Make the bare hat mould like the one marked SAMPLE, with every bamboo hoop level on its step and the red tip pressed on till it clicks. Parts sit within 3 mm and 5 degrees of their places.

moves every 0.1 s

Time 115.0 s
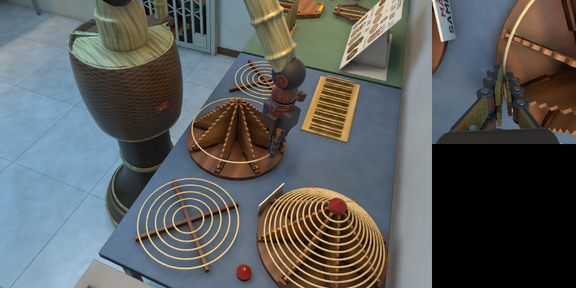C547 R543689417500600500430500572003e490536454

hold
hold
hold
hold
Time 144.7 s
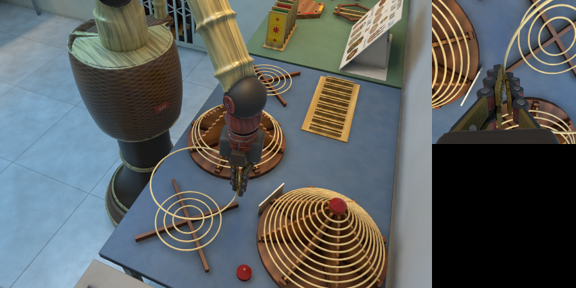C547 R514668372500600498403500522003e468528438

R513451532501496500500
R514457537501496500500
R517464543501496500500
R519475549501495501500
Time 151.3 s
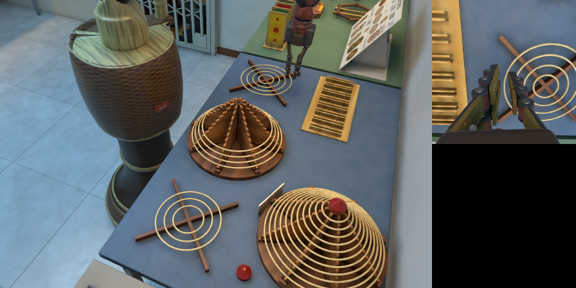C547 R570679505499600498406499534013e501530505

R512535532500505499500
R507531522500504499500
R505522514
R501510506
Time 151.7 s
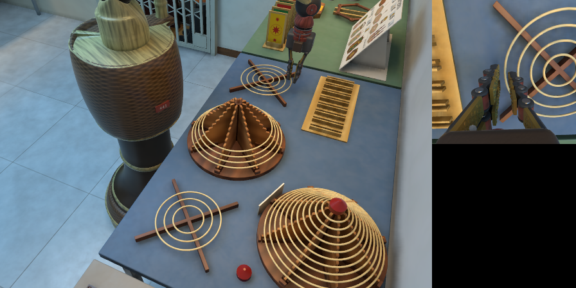C547 R574692516499600498408500539013e508540511

R499503502
R499498500
hold
R499499500
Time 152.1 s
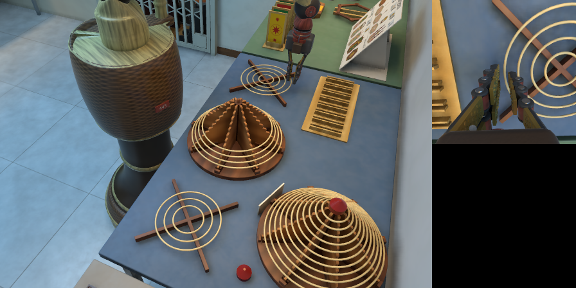C547 R574693516500600499408500539013e509541511

R499506500501501500500
R500513500
R499517500
R499515500500500499500
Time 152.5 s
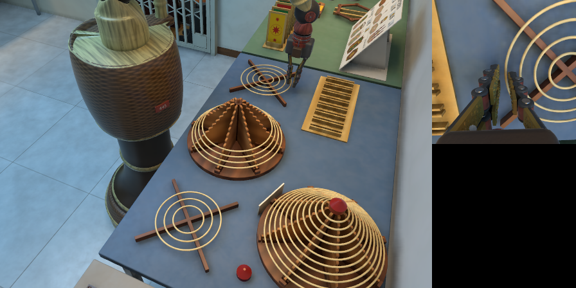C547 R575698516499600499408500540013e511545511

R498507500
Re511502500
hold
R498499500500500500487
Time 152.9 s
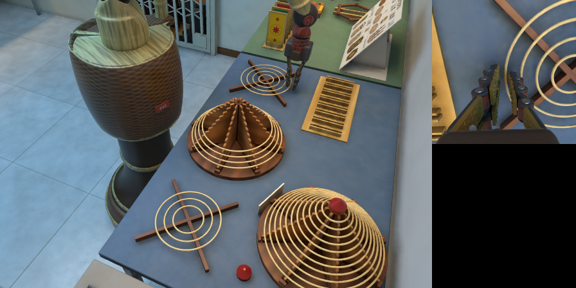C547 R574700516500600499408500540013e512545511

hold
hold
hold
hold
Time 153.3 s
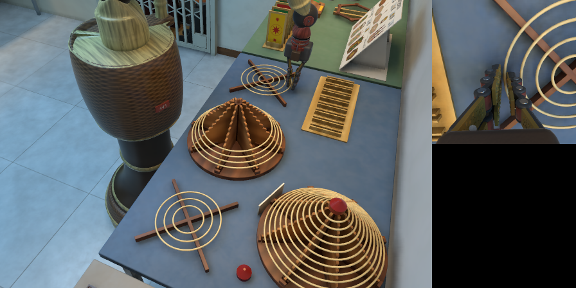C547 R574701516500600499408500540005e512546511

hold
R499498500
hold
hold
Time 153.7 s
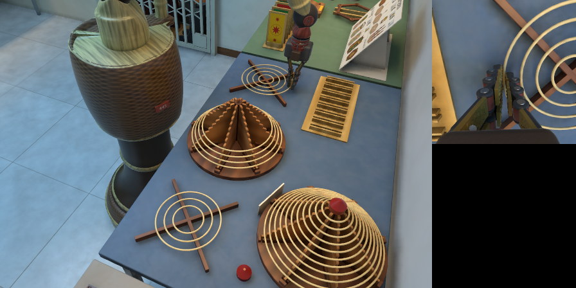C547 R574701516500600499408500540004e512546511

hold
R498487499
R497476498
R496464493500499500500
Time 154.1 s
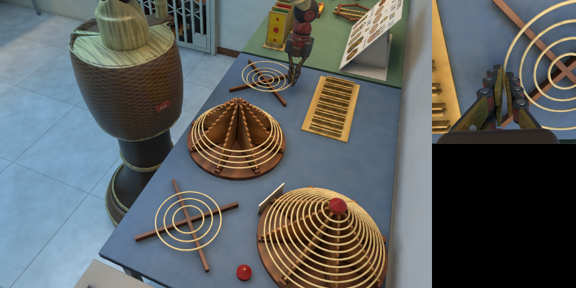C547 R574695516500600499408501540003e510542511

R492460487500497501500
R491454480500496500500
R488451476500495500500
R487449474500495501500
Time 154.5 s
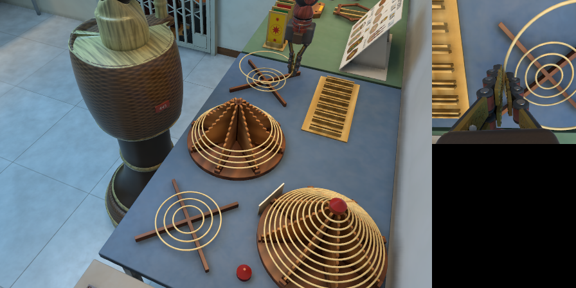C547 R570676507501600500406501534003e501529506

R486449473500495501500
R486449473500494501500
R486450473499494501500
R486452470499494501500
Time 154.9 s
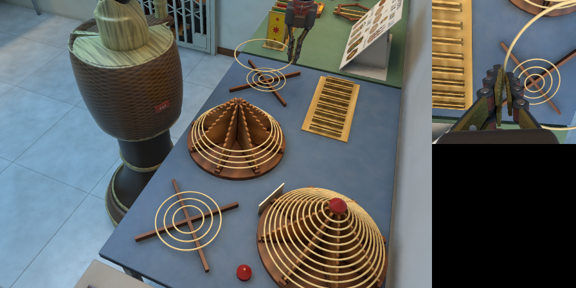C547 R565656496501600500404501527003e489516500

R483457466499493501500
R480466459500492501500
R478476453500491501500
R476487449499490501500
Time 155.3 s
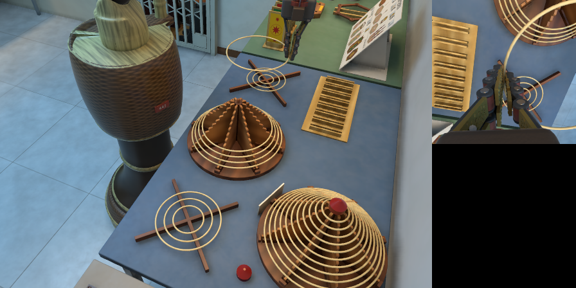C547 R557644479501600500401501515004e478508494

R476495450499490501500
R478505456499491501500
R482513463499493501500
R486525470499495501500
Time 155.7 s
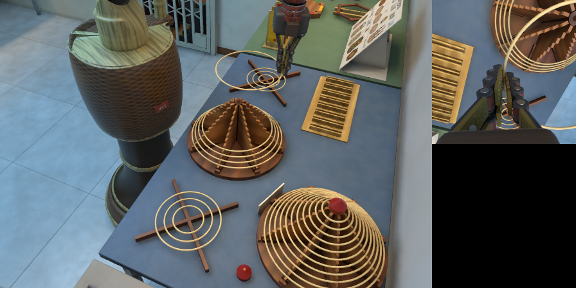C547 R549647461500600500400500504004e474507486

R488534474499497500500
R488540476
R488539476
R488538476
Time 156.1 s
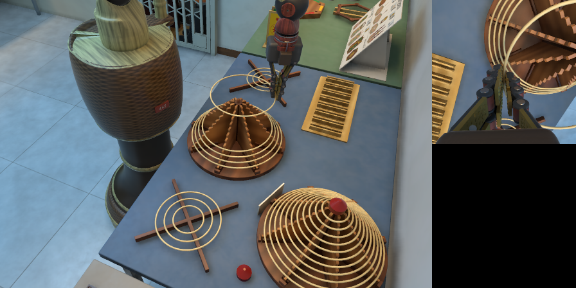C547 R545664451499600500400499502004e480514479

R489536477
R490530482
R492523487
R495511492
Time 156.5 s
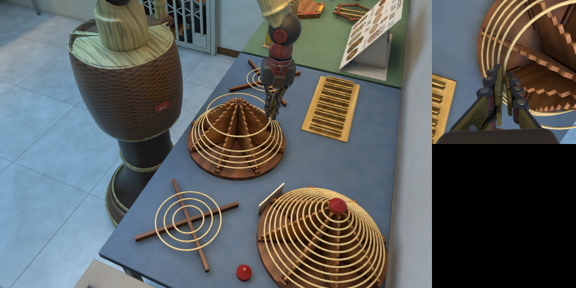C547 R542676444499600500400499502003e485521472

hold
R499498500
hold
R499499500
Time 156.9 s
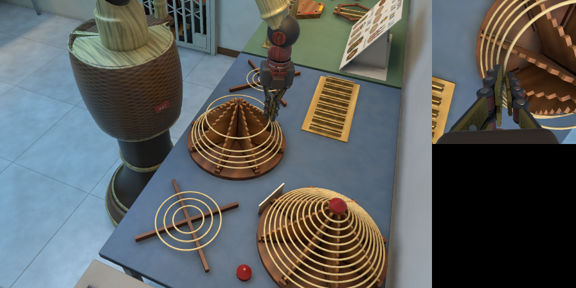C547 R542676444500600499400500502003e486522472

R498503500500498500500
R498508500500497501500
R498511500
R499510500500499500500
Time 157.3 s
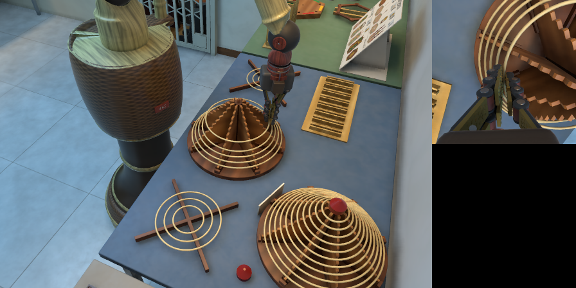C547 R542680444498600499400498499004e488524471

R498508500
R498506499
R499504499
R499501500
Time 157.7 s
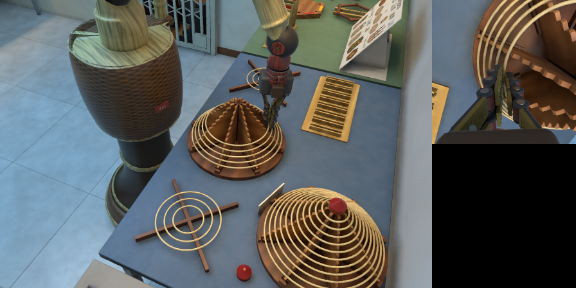C547 R542683443499600499400499499003e489526470

hold
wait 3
R499498500500500500510
R499498500500500500507
hold
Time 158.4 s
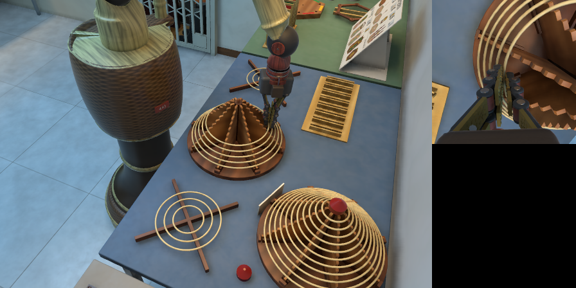C547 R542683444499600499400499499004e489526470

hold
hold
hold
hold
hold
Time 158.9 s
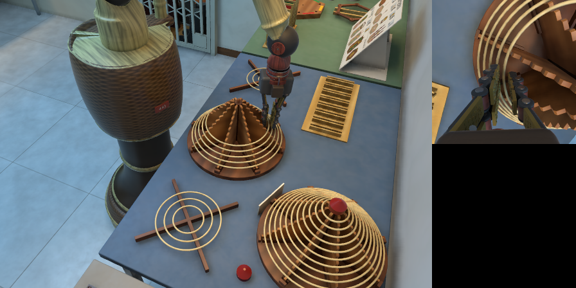C547 R542683444499600499400499499013e489526470

R498488500
R498476500
R499462500
R497457498
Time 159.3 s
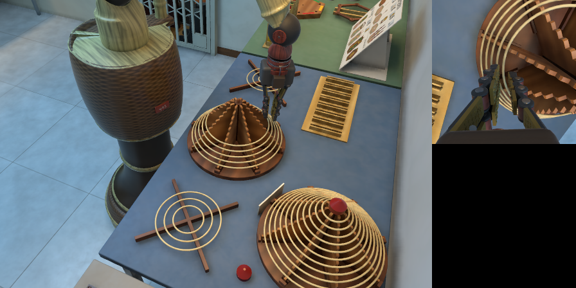C547 R541672444499600499400499499013e485521472

R494464491
R490476482
R484489470
R480495459
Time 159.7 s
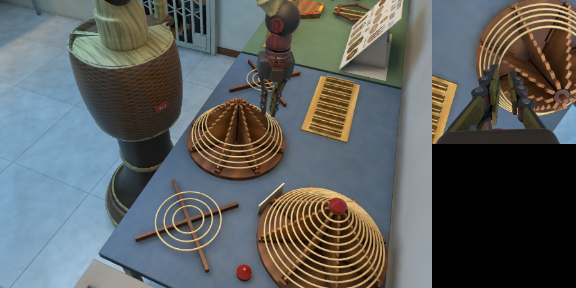C547 R537664434499600499400499499013e478515471

R475499453500501500500
R474498451
R474498451
R474498451
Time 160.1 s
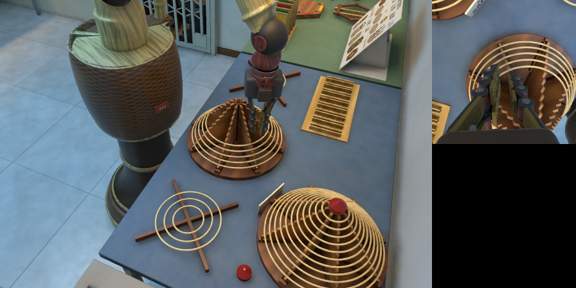C547 R527664414499600500400499500013e473516461

R474499451499501500500
R474499451
R474501451
R474504451
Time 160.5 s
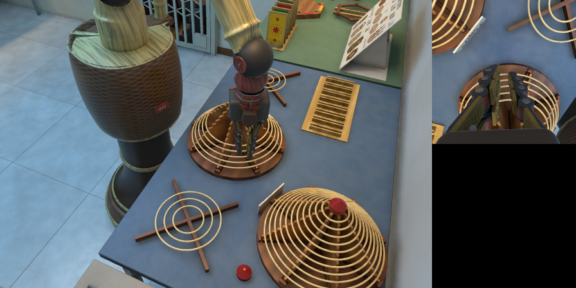C547 R517665394500600500400500500013e469519451

R476512453
R477521456499501500500
R480531462
R482538466
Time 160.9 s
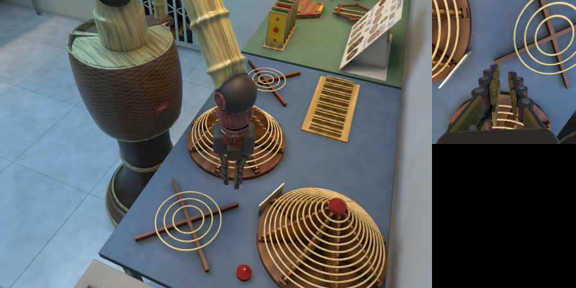C547 R508675376500600500400500501013e467528438

R485542472
R487542476
R490534483
R493524488
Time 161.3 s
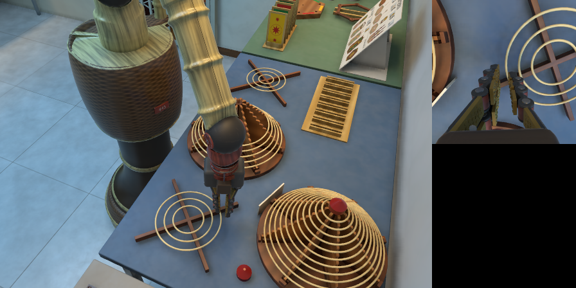C547 R503691366499600500400499501013e468541427

R497511495
hold
R500498501
hold
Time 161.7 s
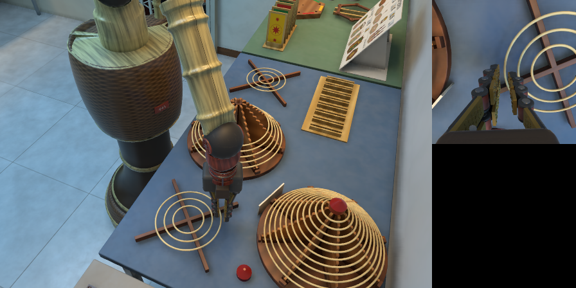C547 R502693365500600499400500501013e468543425

hold
hold
hold
R500498501
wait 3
R499504501500501500500
R499509501
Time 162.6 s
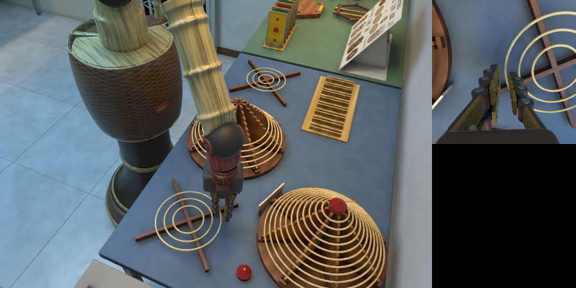C547 R503694365500600499400500502013e468544425

R499512502
R499511501
R499510501
R499508500
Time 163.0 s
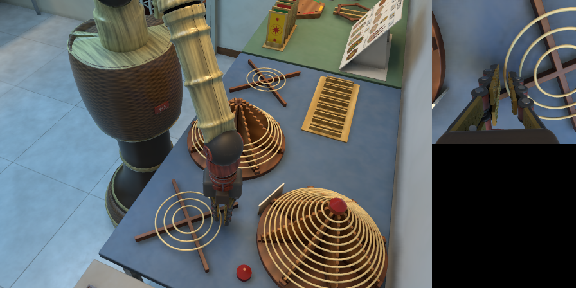C547 R502699366499600500400499502013e469548423

R500504500
Re504502495
R500498501
R499498502500500500487
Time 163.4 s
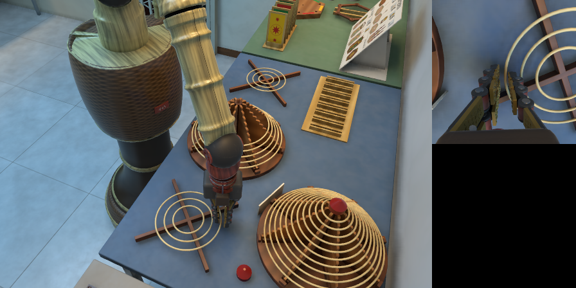C547 R503701365499600499400499502013e470548422

hold
hold
hold
hold
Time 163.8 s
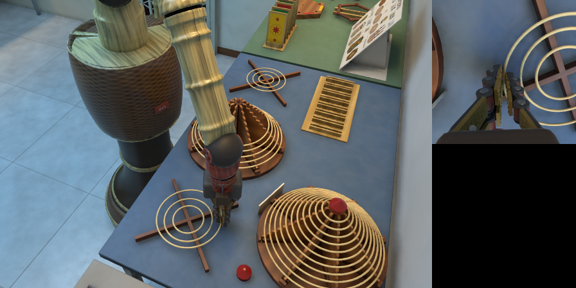C547 R502701366499600500400499502004e470548422

hold
hold
hold
hold
hold
